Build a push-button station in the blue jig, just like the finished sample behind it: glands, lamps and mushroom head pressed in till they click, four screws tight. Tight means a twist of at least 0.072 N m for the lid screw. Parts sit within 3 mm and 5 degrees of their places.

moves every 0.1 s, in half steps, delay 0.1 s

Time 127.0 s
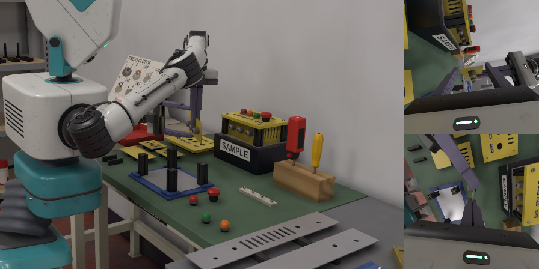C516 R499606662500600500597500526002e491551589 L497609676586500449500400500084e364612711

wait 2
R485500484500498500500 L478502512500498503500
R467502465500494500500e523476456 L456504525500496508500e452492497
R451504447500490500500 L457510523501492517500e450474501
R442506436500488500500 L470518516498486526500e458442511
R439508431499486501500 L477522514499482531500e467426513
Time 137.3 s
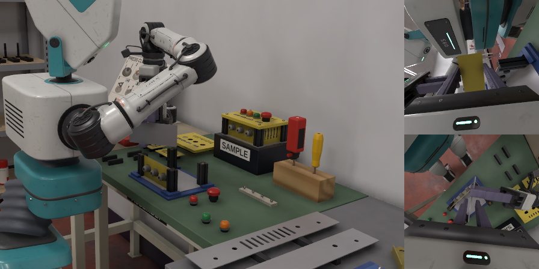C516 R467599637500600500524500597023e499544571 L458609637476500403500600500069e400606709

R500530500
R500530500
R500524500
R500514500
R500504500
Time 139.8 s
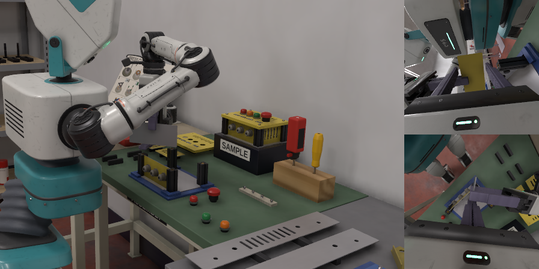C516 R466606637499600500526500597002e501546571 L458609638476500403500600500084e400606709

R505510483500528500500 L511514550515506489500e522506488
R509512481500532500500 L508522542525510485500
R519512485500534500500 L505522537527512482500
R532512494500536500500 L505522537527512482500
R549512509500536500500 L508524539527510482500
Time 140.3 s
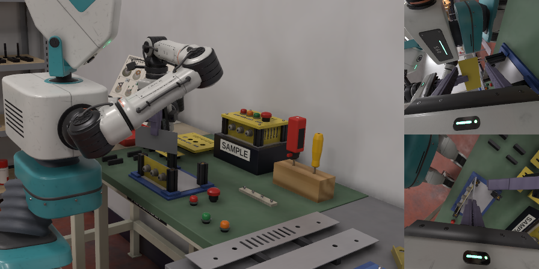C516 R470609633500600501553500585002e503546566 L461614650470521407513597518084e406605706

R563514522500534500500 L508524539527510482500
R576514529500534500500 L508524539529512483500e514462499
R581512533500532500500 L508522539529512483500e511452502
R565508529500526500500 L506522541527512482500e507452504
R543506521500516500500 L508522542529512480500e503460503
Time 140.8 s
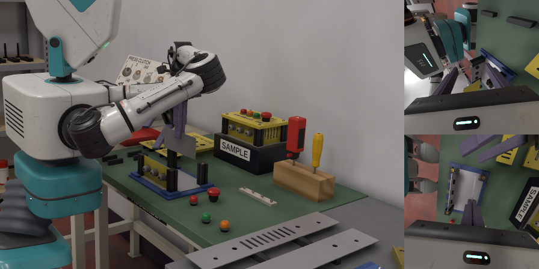C516 R489613640499600500577501563002e505549566 L463620661467550420532586540084e411595706

R522502509500508497500 L508522542529512480500e503462503
L509520541527512482500e501468501
R500498500 L509520543527510482500e496468504
Re499498499 L509522543527510482500e492462506
L511520542527510482500
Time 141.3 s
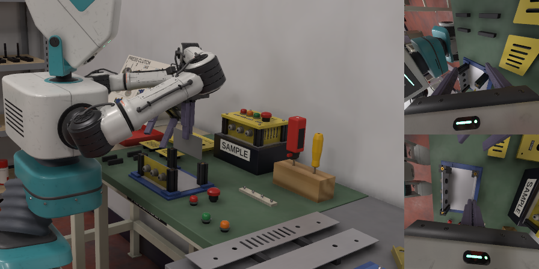C516 R493614641500600500581500559002e505550567 L465626673470574440552565556084e411585707

L511518542527512482500
L509520543527512482500
L512520543529510480500
L512518543527510482500
L512516543527512482500
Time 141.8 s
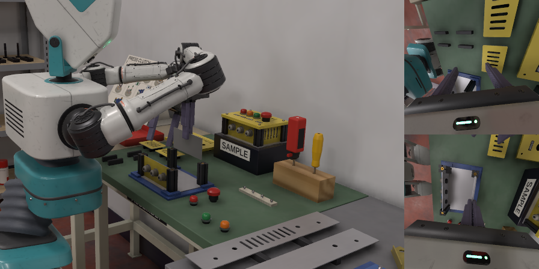C516 R493614642500600500581500559002e505550567 L468632685480592465568538563084e407579709

L512516543527512482500
L512516543527510482500
L512516543527510482500e475488510
L510514539523510483500
L509508529518508486500
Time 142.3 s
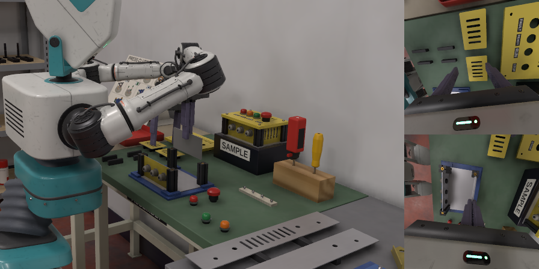C516 R493613642500600500581500559002e505550567 L471636698495600492578509561084e401577711

L507506519512504492500
L505502510507502495500
hold
L499500499
hold
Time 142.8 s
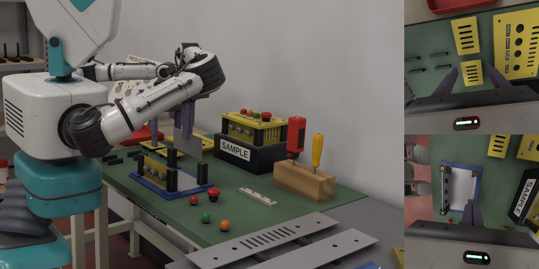C516 R493614641500600500581500559002e505550567 L473638701500600500581500559084e398577713

hold
L500500500
R500500500
R500506500501500501500
R499512501
R499512501
R500510500
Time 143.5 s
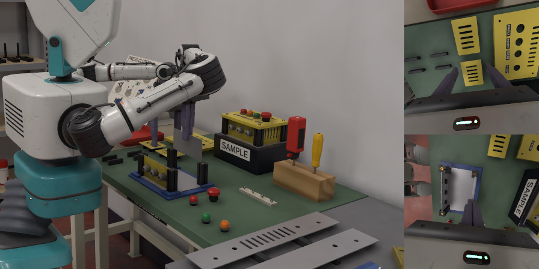C516 R493615642499600501581500559002e505551567 L473638701500600500581500559084e398577713

R500506500
hold
hold
hold
R499522499
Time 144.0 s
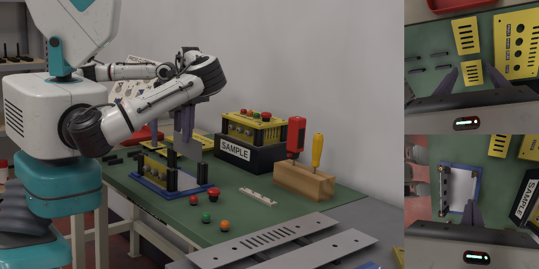C516 R493617642499600501581500559002e506551567 L472638701500600500581500559084e398577713

R499544499 L500502500
R501556499 L499518501
R500556500 L496534502
R500546500 L496536502
R500534500 L499530501
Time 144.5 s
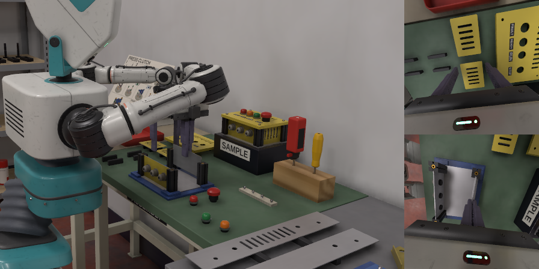C516 R493630642499600501581500559002e508556567 L472642701500600500581500559084e398578713

R500518500 L500518500
hold
hold
R500500500500500500516 L500500500500500503460
L500500500500500503460
L500500500500500500460
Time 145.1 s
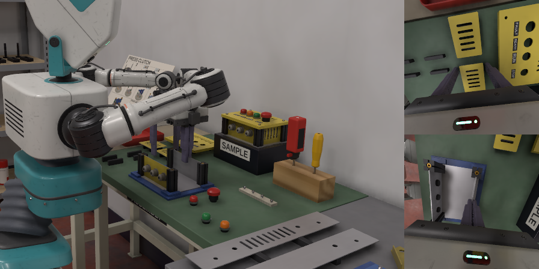C516 R493633642499600501581500559002e508559568 L472646701499600500581500559084e398580713

hold
L500500500500500500460
L500500500500500500490
L500500500500500500490
L500500500500500500490
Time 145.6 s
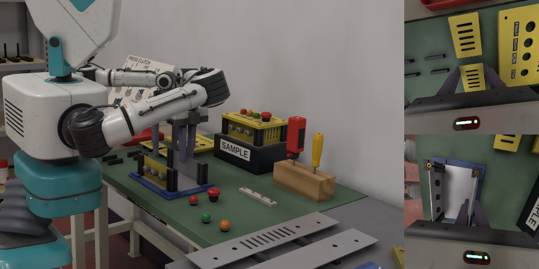C516 R493633642499600501581500559018e508559568 L472646701499600500581500559069e398580713

hold
hold
hold
hold
R501476501 L503474497501500496500
R502450504 L505452494504500493500
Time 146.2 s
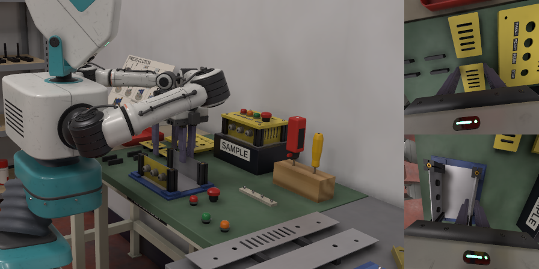C516 R493633642499600501581500559018e508559568 L472646701499600500581500559069e398580713

R504432520500510500500 L512456489508502483500
R510424536500520500503 L519474482513506474500e468486509
R514424550500524500500e463468544 L524480479514506470500
R515426554499528499504 L526480478514506470500
R517430553499528499500 L523480478515506468500
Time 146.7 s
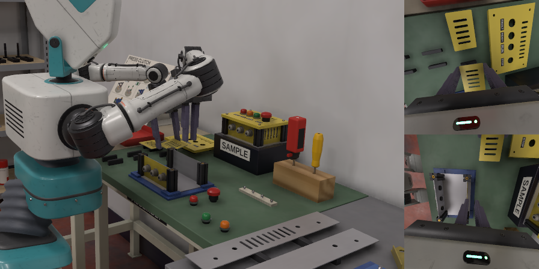C516 R495615649499600501587500549021e502551574 L476636698518598510581480556069e393576714

R515438549500526500500 L523480478515506468500
R512452538501520499500 L524478476513506468500
R508468526500512497500 L524478476514508470500
R506484514500506497500 L521478476515508468500
L521478476515506468500
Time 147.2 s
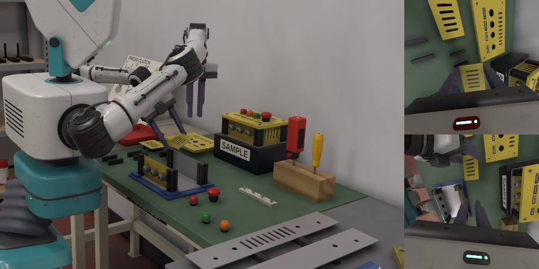C516 R499599661499600500596501529022e490548588 L483631691548585522573448545069e387577716

L523476475514506470500
L523476475514506470500
L521476476515506468500
L520476475515506468500
L520476475515506468500
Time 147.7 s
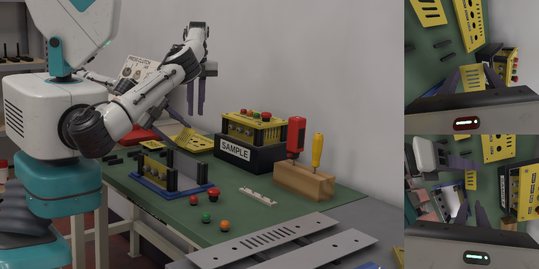C516 R499599661500600500596500528022e490548588 L489624685572563529555422532069e386581716

L520474475515506468500e510518498
L519472474515508468500
L520472472515508468500
L520472475515506468500
L519472474515506468500
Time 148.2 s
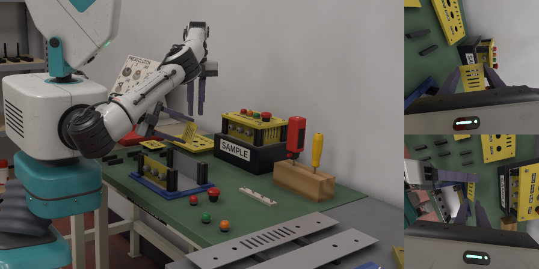C516 R499599661500600500596500528022e490548588 L494617677589533531530406516069e389588715

L516474474515506468500
L514474475516504471500
L512480481512504478500
L508486485508504485500e511510494
L501494493504502493500e506502497
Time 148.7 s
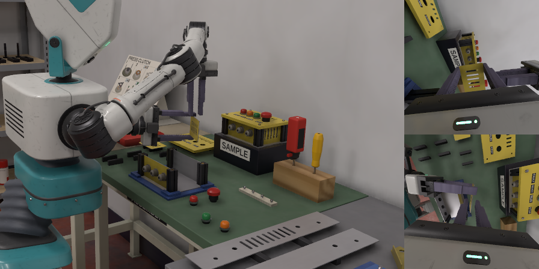C516 R499599661500600500596500528022e489548588 L499610670595504530504400502069e394597713

hold
hold
L501500501
hold
L500498500
hold
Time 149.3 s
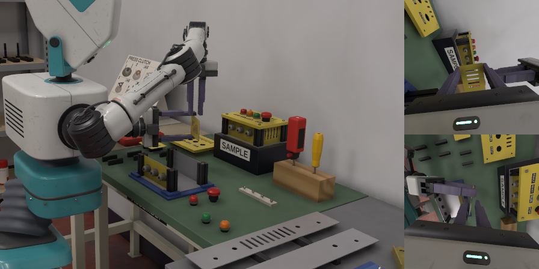C516 R499599661500600500596500528022e490548588 L499610670596500529500400500069e395597713

hold
R499516501500500503500
R499530501
R500532500
R500524500
R500512500
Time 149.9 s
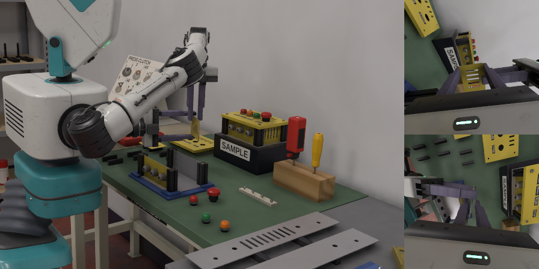C516 R499604661499600500596501528022e491550588 L499609670596501529501400500069e395597713

R500504500
hold
R500500500500502500479
hold
hold
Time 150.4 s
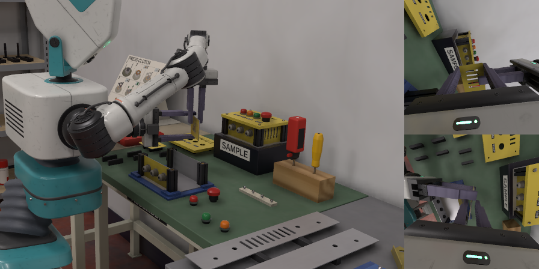C516 R499606661499600500596501528022e492551588 L499609670596500529500400500069e395597713

hold
hold
hold
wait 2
L500500500501500499515
hold
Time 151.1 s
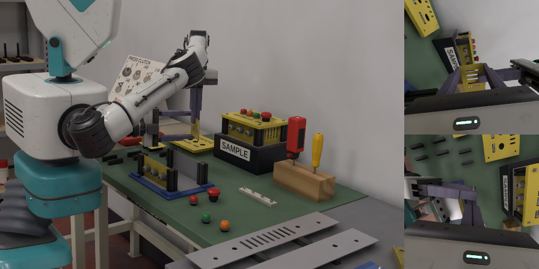C516 R499606661499600500596501528001e492551588 L499609670596501529501400500069e395597713

hold
hold
hold
hold
hold
